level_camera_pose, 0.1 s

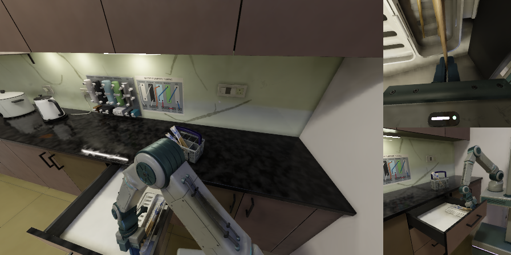R -230 734 156, 15 89 -43, 94 -26 -21, 3. Base. Camera 1469, 0 54 84, 100 0 0
R443684289515589457594474479003 B500500500

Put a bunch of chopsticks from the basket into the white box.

R443680290514586452594473479000
